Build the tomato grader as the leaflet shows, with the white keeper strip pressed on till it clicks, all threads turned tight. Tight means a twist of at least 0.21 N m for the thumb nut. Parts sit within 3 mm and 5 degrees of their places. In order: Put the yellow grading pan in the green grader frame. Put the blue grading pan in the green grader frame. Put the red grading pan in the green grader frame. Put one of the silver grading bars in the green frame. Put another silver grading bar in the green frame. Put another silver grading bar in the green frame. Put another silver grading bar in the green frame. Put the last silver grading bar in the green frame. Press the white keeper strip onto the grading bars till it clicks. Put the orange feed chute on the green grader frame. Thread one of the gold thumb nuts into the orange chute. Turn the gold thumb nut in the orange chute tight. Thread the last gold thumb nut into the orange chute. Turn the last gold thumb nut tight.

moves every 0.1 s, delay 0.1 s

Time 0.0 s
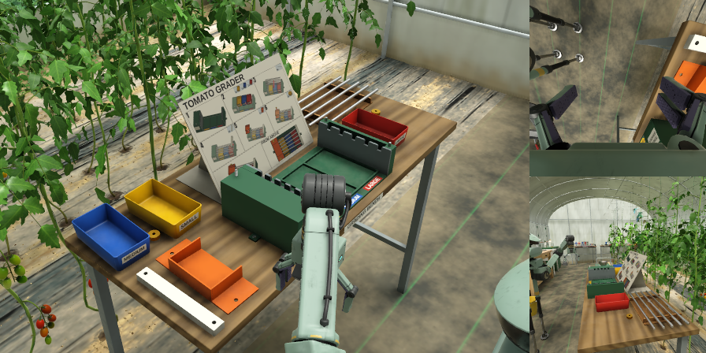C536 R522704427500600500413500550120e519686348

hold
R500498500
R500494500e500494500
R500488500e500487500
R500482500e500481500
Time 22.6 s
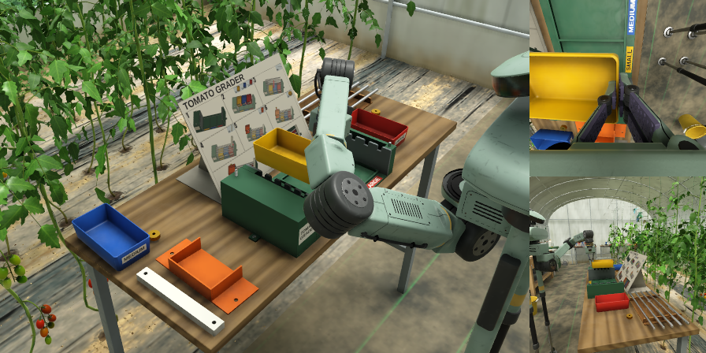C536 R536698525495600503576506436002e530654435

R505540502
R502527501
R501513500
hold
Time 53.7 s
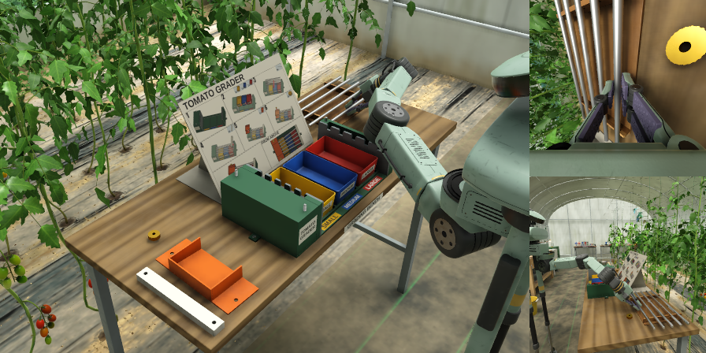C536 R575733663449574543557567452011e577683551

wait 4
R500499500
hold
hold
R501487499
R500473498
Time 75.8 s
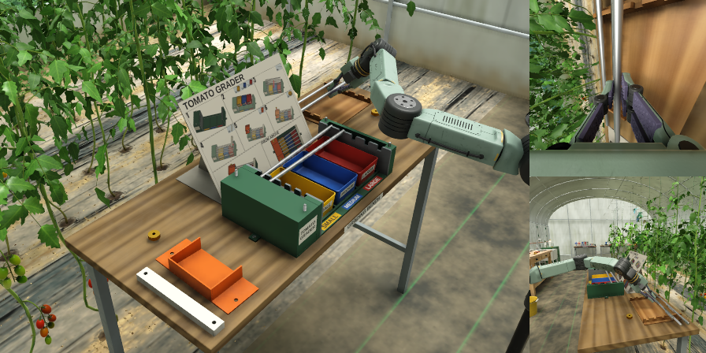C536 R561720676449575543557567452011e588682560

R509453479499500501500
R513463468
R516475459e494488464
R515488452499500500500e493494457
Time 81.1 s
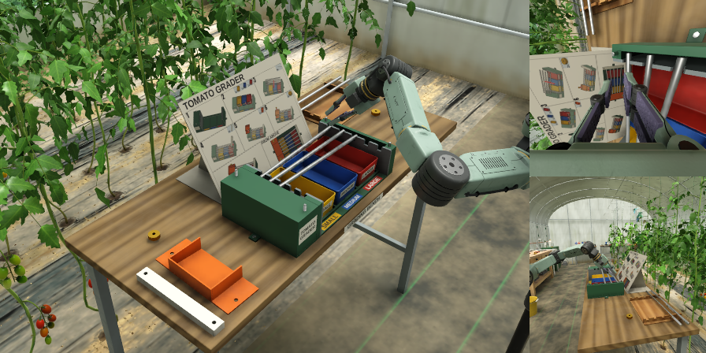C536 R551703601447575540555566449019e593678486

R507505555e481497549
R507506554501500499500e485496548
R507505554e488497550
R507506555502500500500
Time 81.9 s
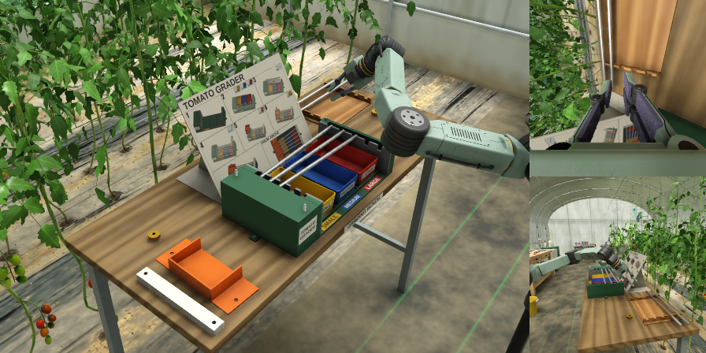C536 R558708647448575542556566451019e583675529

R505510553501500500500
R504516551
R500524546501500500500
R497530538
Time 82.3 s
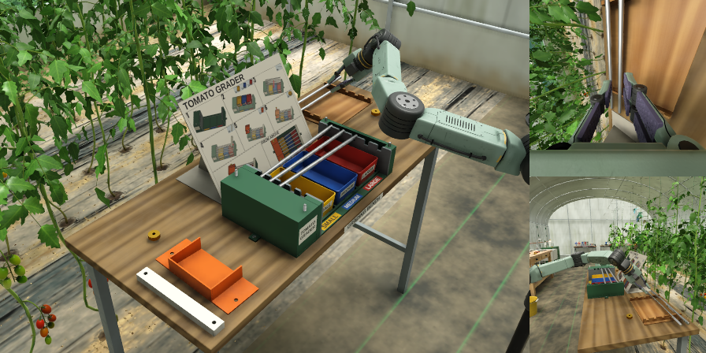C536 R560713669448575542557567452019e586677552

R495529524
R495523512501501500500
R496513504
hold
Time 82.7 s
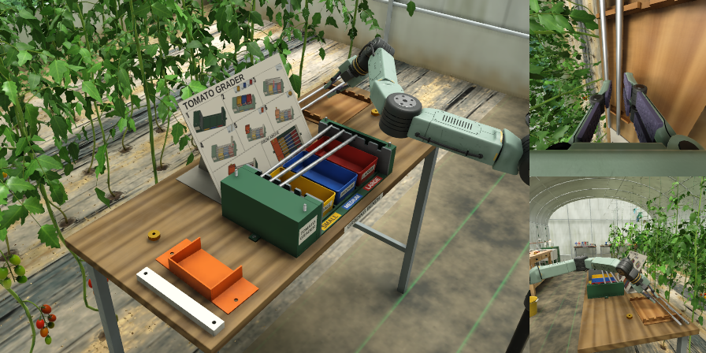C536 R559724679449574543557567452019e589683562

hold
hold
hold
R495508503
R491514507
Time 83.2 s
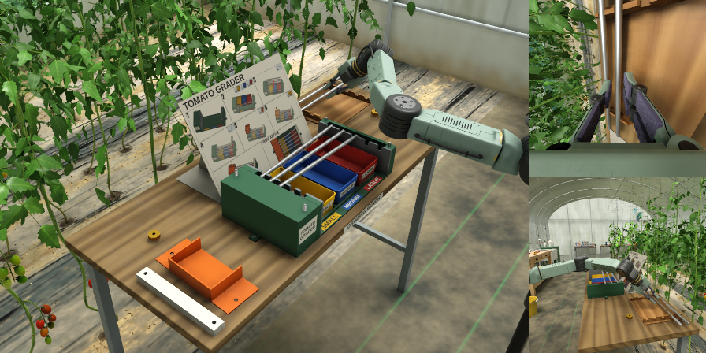C536 R559725679449574543557567452019e588684562

R489517508
R490514508
R492512506
R494509505
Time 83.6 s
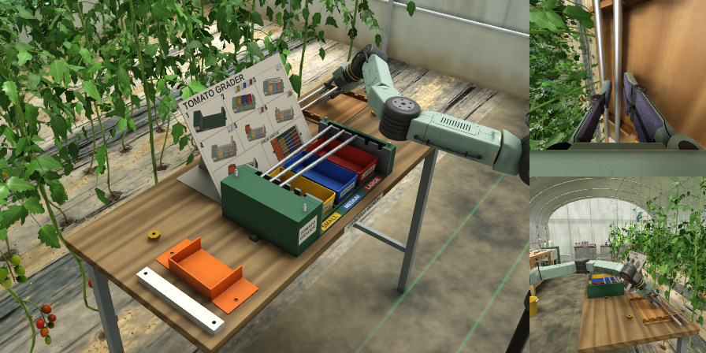C536 R555731682449574543557567452019e589687565

hold
hold
hold
R500500500500500500481
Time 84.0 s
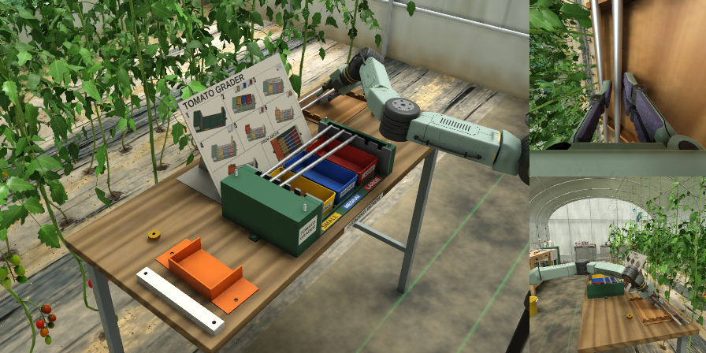C536 R553733683449574543557567452019e590689566

hold
hold
hold
hold
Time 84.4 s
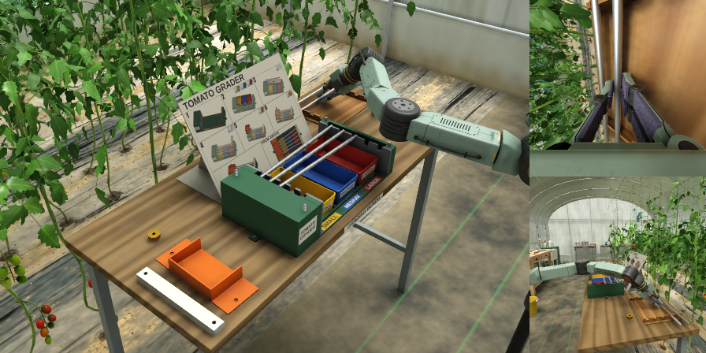C536 R553733683449574543557567452012e590689566

hold
hold
hold
hold
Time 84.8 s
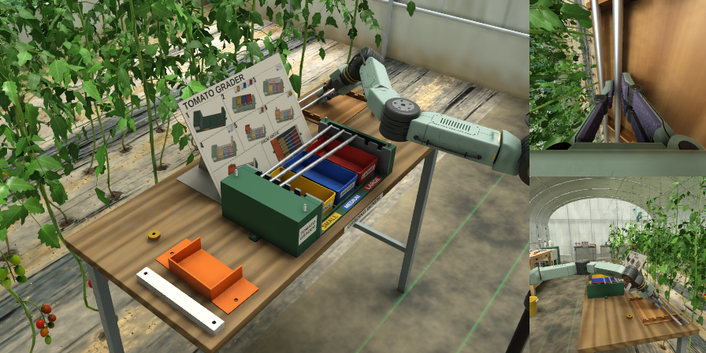C536 R553733683449574543557567452011e590689566

hold
R500486500
R500470500
R502453497
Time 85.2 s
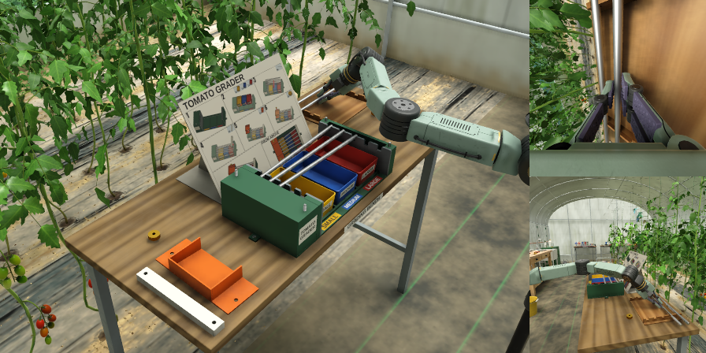C536 R553732683449574543557567452011e590688566

R505447494
R507446488
R510448482499500500500e500475487
R516454473e497478478
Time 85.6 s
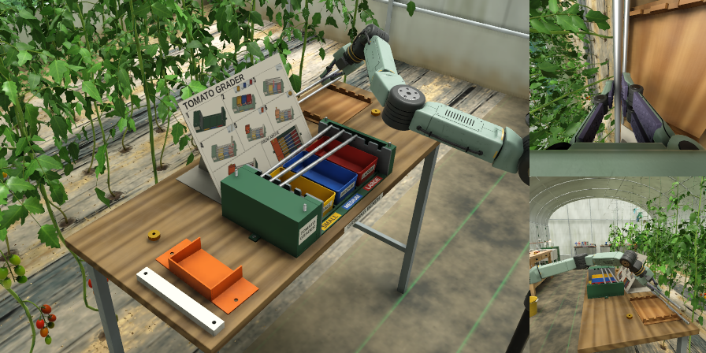C536 R555711681449574543557567452011e591677565

R521462466
R525475458499500501500
R527487453
R526497449499501500500
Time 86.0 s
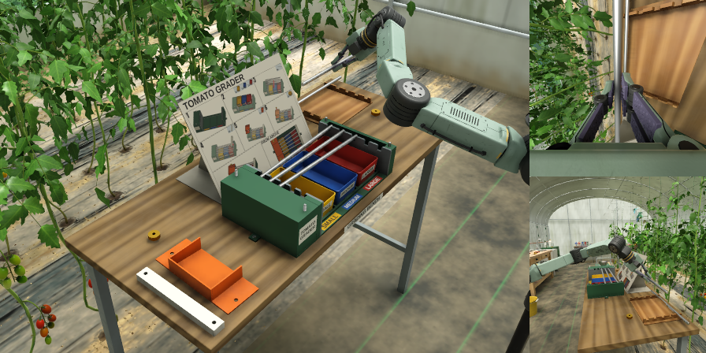C536 R563695667448574543556567451011e588669553

R521501447
R514504444498500499500
R507505444498500499500e497505449
R500506443e499510446
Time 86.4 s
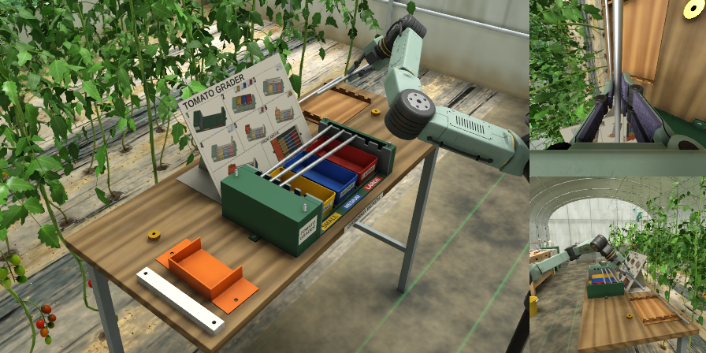C536 R572694645448574543555567450011e586666532

R494507442499500500500
R489507443
R486506444498500500500
R483506444
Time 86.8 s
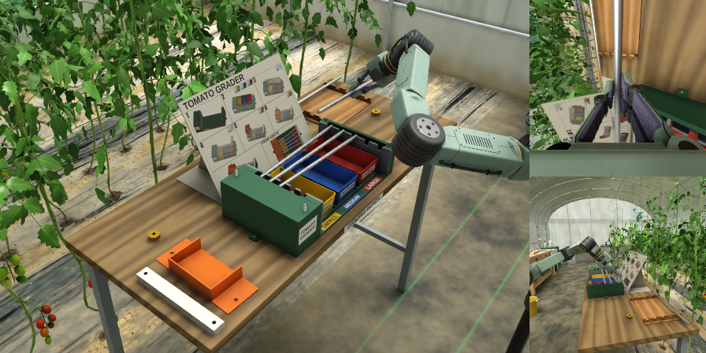C536 R570696621448574542554567449011e586671509

R483506446
R482506446499501500500
R483506446
R483506446e525523456
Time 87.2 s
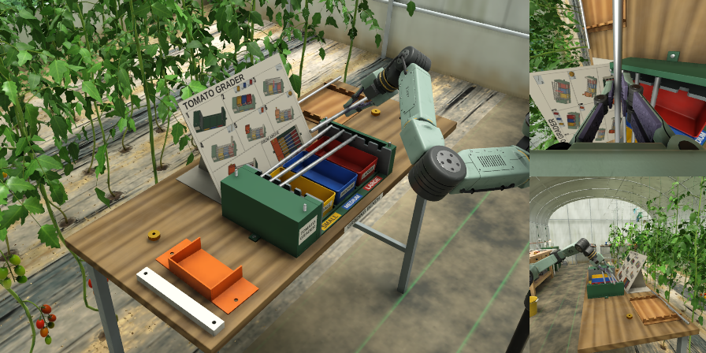C536 R562699598448575541554566447011e593678486

R482506446e527524459
R482506446499500500500e528521464
R483505446e530519466
R484507447e530521470
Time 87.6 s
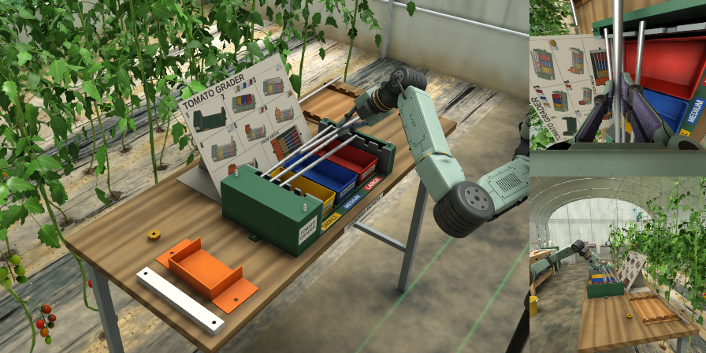C536 R554701575449575541553566447011e604687468

R484509451499500500500
R489512465
R493512479
R497508491
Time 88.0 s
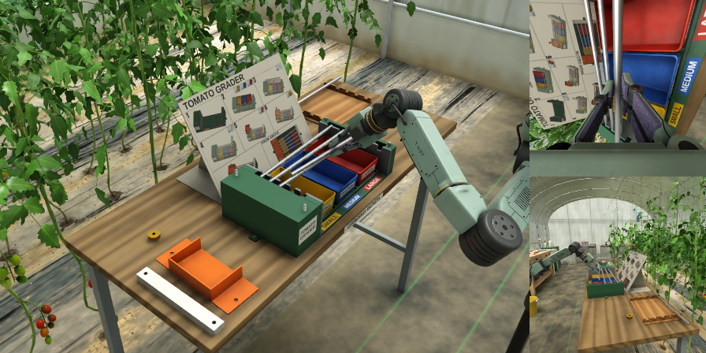C536 R548705556449576541553565446011e616696457

hold
hold
hold
R500507500
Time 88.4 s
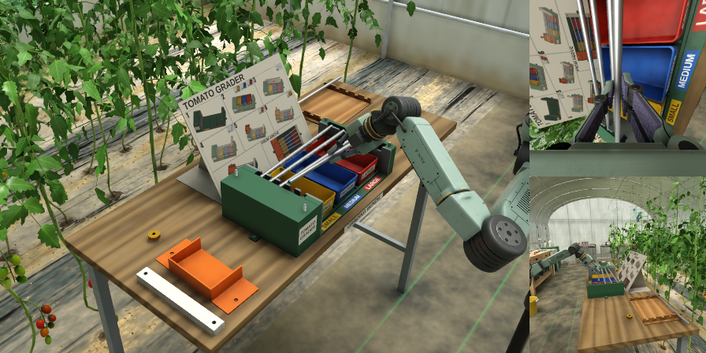C536 R547707554449576541553565446011e617698456

R500514500500500501500
R500516500
R500514500
R501511500
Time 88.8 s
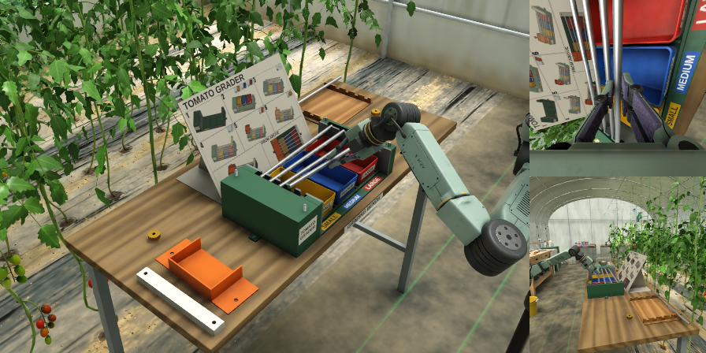C536 R547712554448575540553565446011e618701455

R500508500
hold
hold
hold
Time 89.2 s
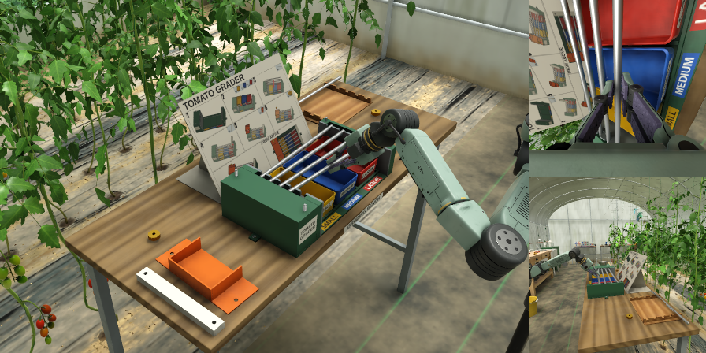C536 R547715554448575541553566446011e619703455

R500500500500500500510
R500500500500500500508
hold
hold
hold
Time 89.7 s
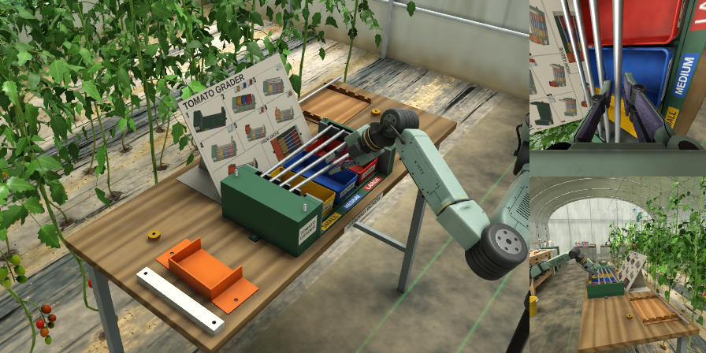C536 R547715554448575541553565446019e619703455

hold
R504494499
R509484496
R511476505
R510476526
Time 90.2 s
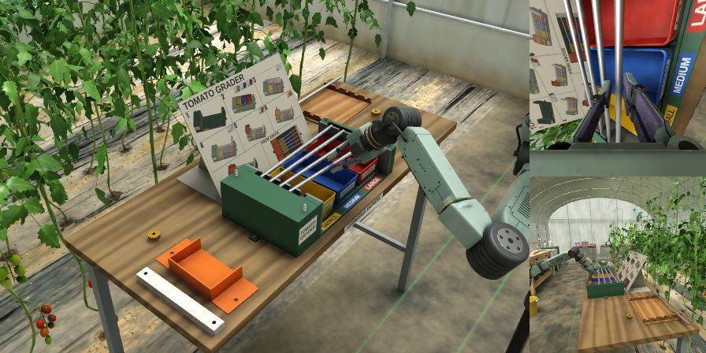C536 R549712553448575541553566446019e619701454

R507483545
R503492554
R500497555501499499500
R500499555
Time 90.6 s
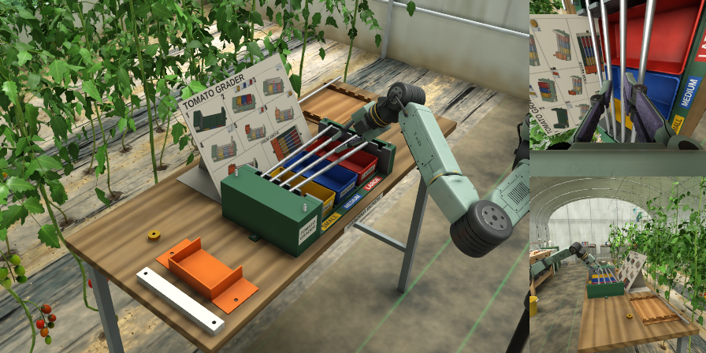C536 R552705568448576540553565446019e608691463

R500500556
R500500556501500500500
R500500555502499500500e473492545
R500499556e475493548
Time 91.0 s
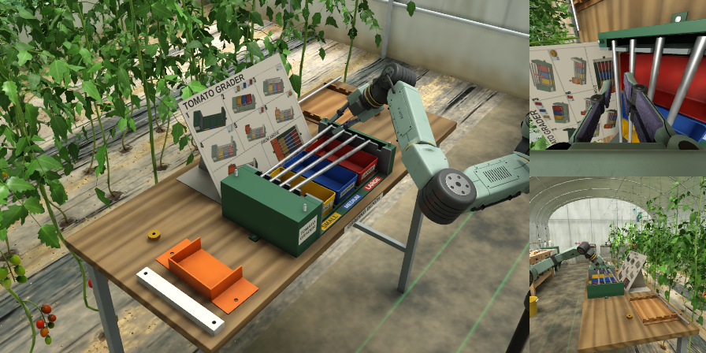C536 R552705592449576540554565447019e595684481

R500500555
R500499556501500500500
R500500555
R500500555502500500500
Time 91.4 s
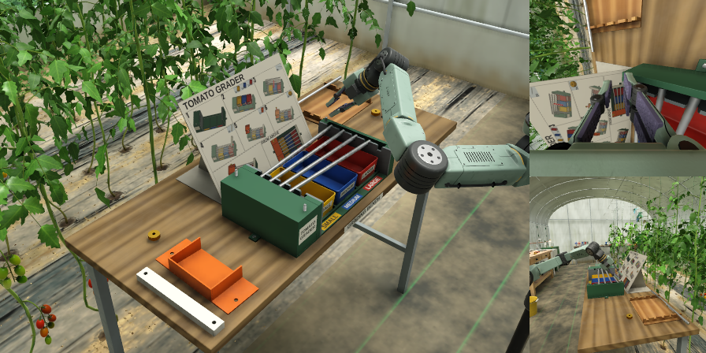C536 R553704616449575541555566448019e586680503

R500500554
R500499554501499500500
R500499554501499500500
R500500556
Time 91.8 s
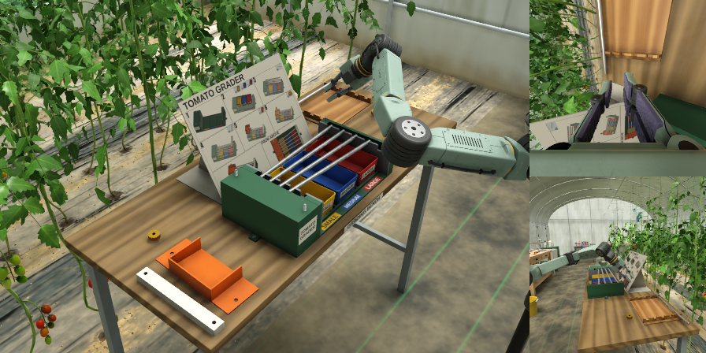C536 R553704639449575542556566450019e583677525

R499503554502500500500
R498506554
R497512554
R496520550501499500500
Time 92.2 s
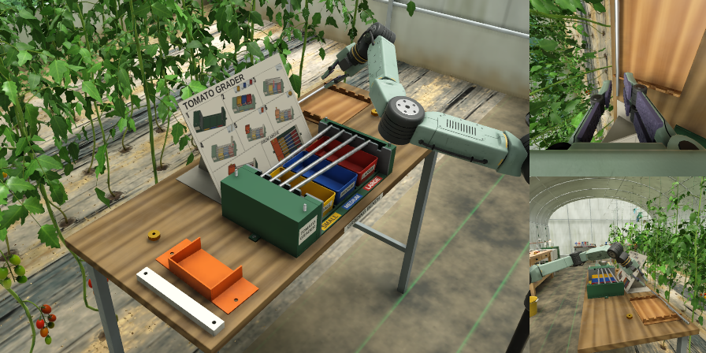C536 R554705662449575542557566451019e585677548

R495528543
R493537535
R493539524
R494531513e503520510
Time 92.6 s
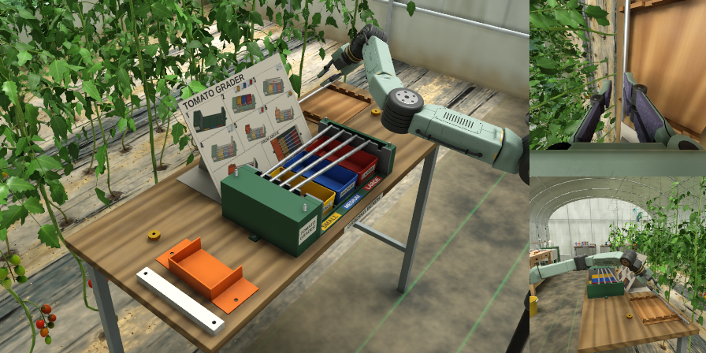C536 R552715681449575542557566452019e590682566

R496519504
R498509501
hold
hold
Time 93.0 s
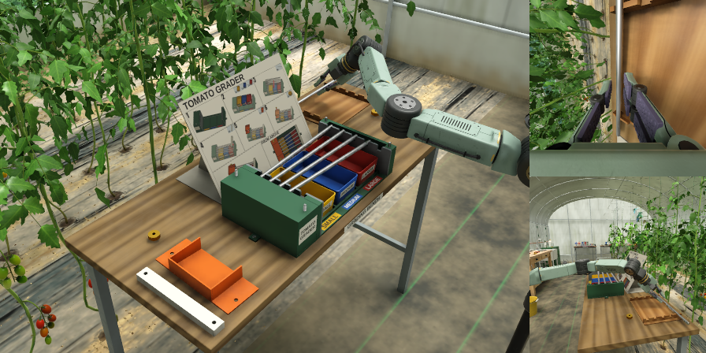C536 R551724685449575542557567452019e591687569

hold
hold
R496507503501500500500
R492514507
R489518508
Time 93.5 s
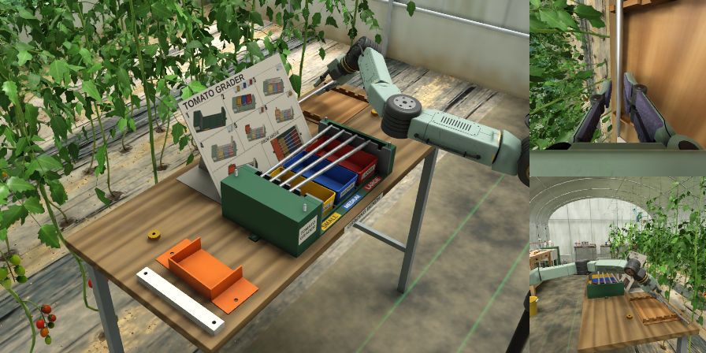C536 R550725685449574543557567452019e591688569

R490515508
R492511506
R495508505
hold
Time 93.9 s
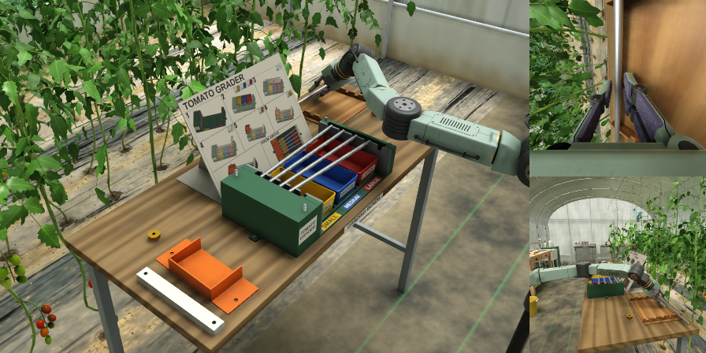C536 R546732689449574543557567452019e593692573

hold
hold
hold
R499500500500500500481
hold
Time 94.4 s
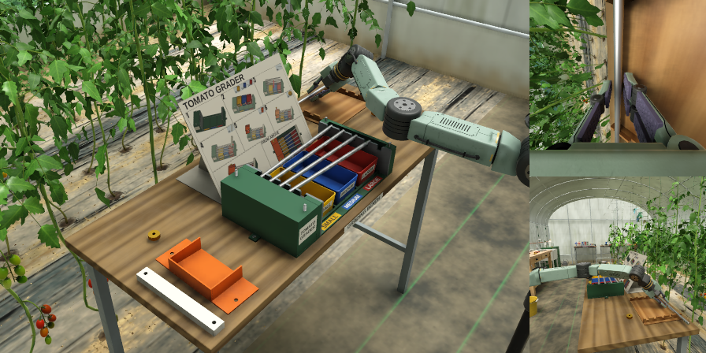C536 R546733689449574543557567453019e593692574

hold
hold
hold
hold
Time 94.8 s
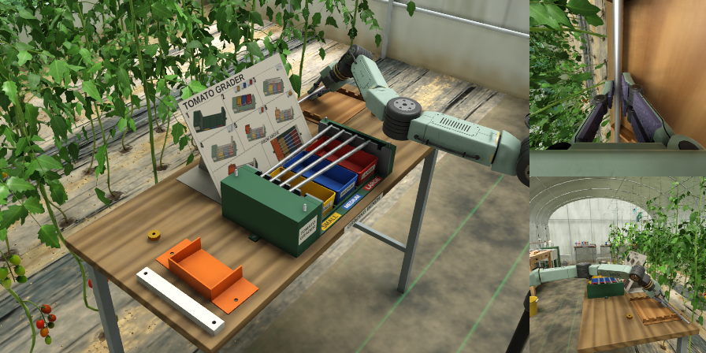C536 R545733689449574543557567453011e594692574

hold
hold
hold
hold
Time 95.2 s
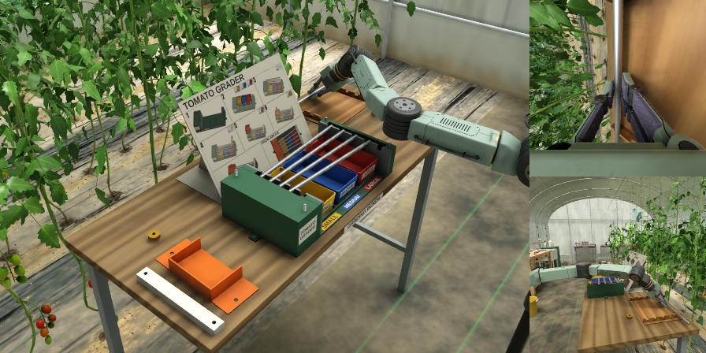C536 R545733689449574543557567453011e594692574

R501486500
R501471500
R502454497
R504448495499501500500
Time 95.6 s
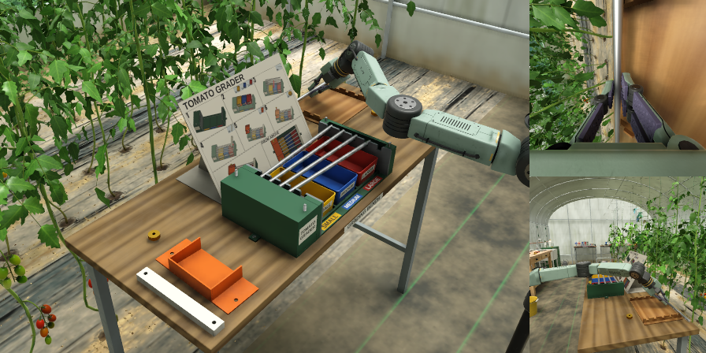C536 R546727689449574543557567453011e594689574

R507443491
R510445487
R514449480
R518455474499500500500
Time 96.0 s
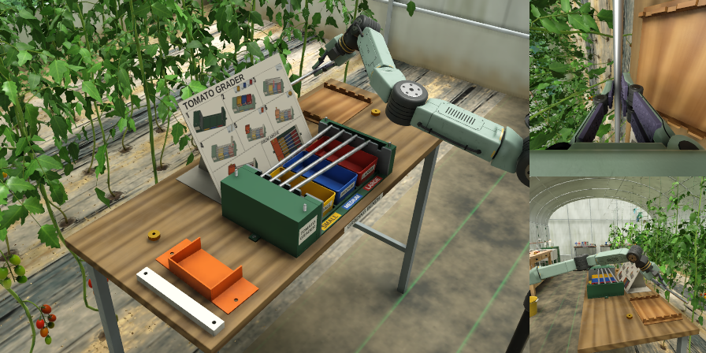C536 R548705686449574543556567452011e594678572

R523462468499501500500
R527468463499501500500e490483465
R530479458e489488462
R531488457499500500500e490492461
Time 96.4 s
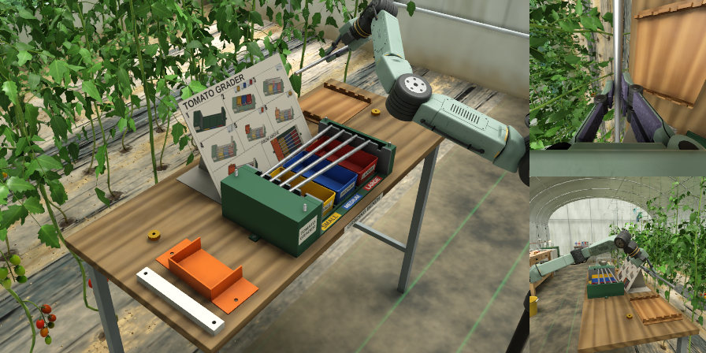C536 R558688672449574543555567451011e591669559

R532496455498501500500
R532500453
R528504450
R522506448499500499500
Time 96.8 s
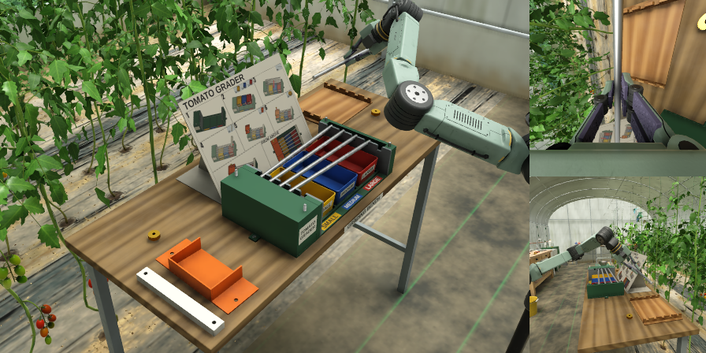C536 R571685654449574543554567449011e587666542

R515508445498501499500
R508509445e498512451
R501510444
R495510445499500500500
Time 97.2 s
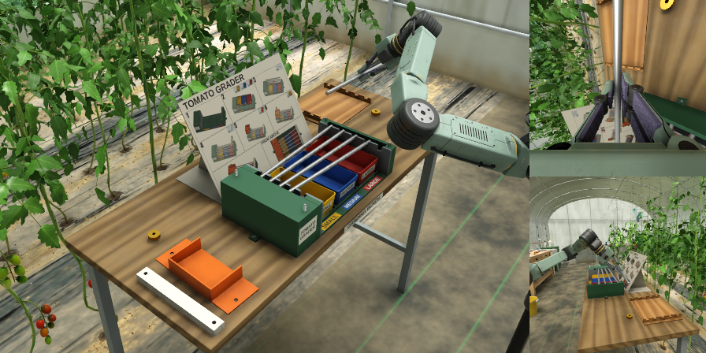C536 R578687631449575543554566448011e585668522

R490511444
R486512444499501499500
R484511446499501499500
R484511447
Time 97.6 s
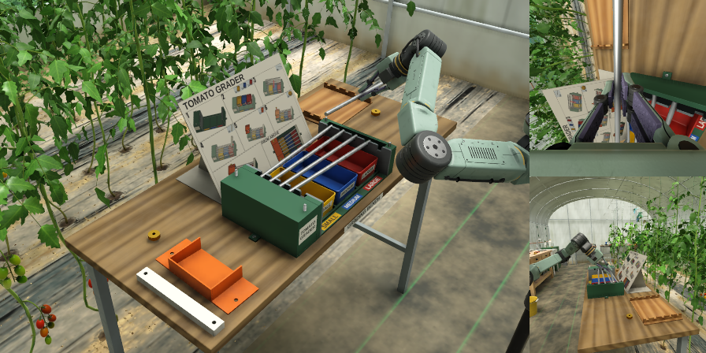C536 R574692608450575543553566447011e588676498

R484511446499500500500e521529454
R483511447499500500500e524528457
R483511447499500500500e528527458
R484510447499501500500e530527461
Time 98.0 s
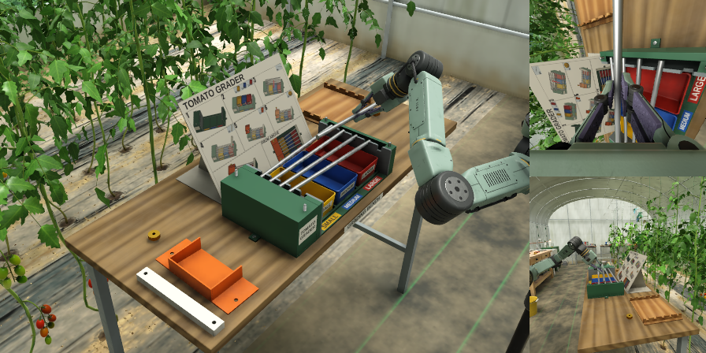C536 R566696585450576542553565446011e597688477

R484510446
R484510448499500500500
R484513449
R485513454499500500500
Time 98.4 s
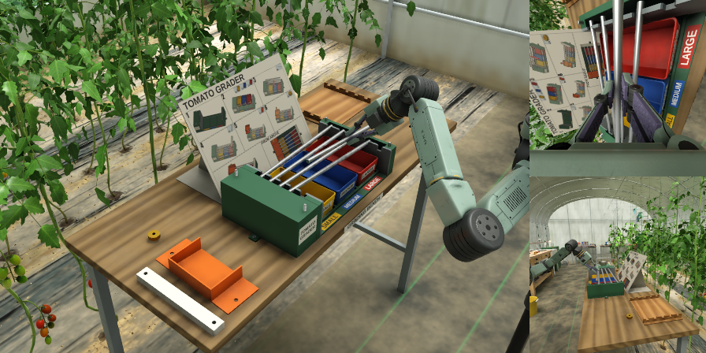C536 R559701563451576542552565444011e610700461

R489515465
R494514480
R497509492
R499503498
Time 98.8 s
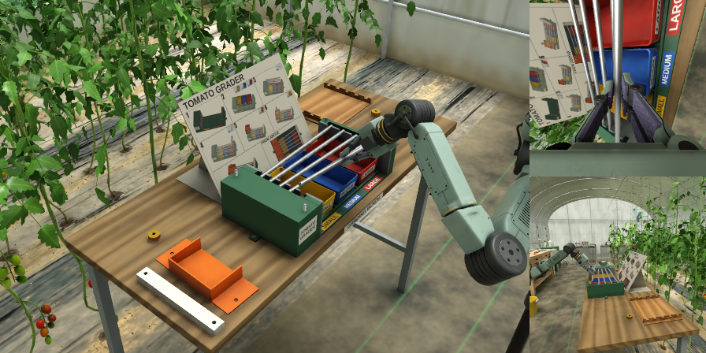C536 R554707548451576542552565444011e620708455

hold
hold
R500506500
R500513500
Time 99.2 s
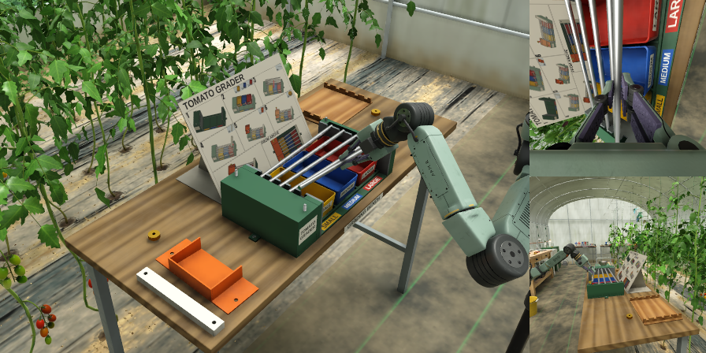C536 R554708547451576542552564444011e621709454

R500515500
R501513500
R501510500
R500508500
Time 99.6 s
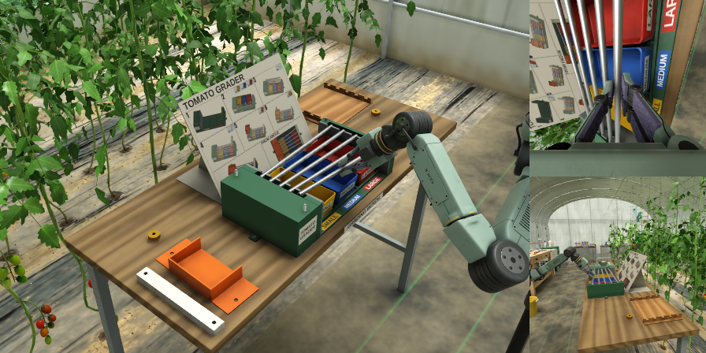C536 R554714547451576542552564444011e623713454

hold
R500501500
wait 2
R500501500499500500510
R500501500499500500508
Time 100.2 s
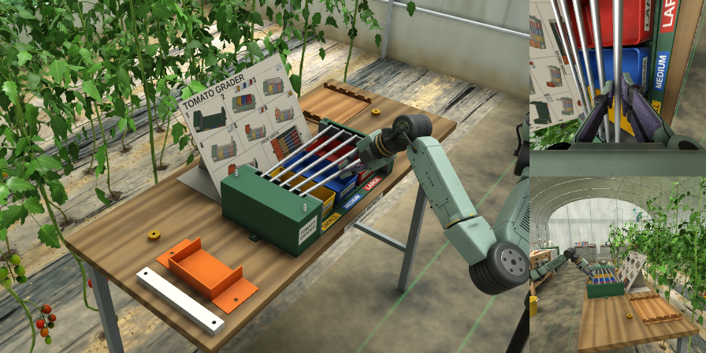C536 R554715547450576542552565444011e623714454

hold
hold
R502494497501499500527
R507485493501498499500
